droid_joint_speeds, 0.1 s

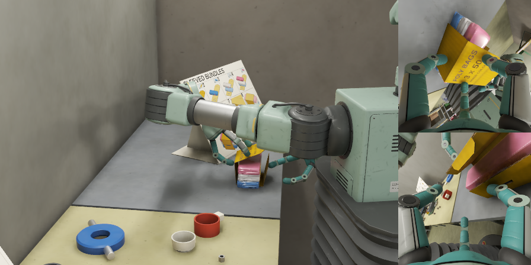R joints 50 16 -66 100 -90 48 -69, 396 184 75, -19 96 -22, 17 -19 -97, 93, tips 0 -54 147, 48 27 147, -47 27 147. L joints 97 60 -107 84 -68 91 -58, 475 282 89, -17 -67 -73, 75 -57 34, 74, tips 0 45 147, 39 -23 147, -39 -23 147. Torso joints 321. Base. Camera -1050 566 674, 94 -10 -32, -10 -99 -1

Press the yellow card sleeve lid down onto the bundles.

[0.02, -0.04, -0.01, -0.05, 0.00, 0.00, 0.00, 0.35, 0.000, 0.000, 0.000, 0.000, 0.000, 0.000, 0.000, 0.000, 0.000, 0.25, -0.07, -0.14, 0.48, -0.54, -0.27, 0.76, 0.48, 0.000, 0.000, 0.000, 0.000, 0.000, 0.000, 0.000, 0.000, 0.000, 0.000, 0.000, 0.000, 0.00]
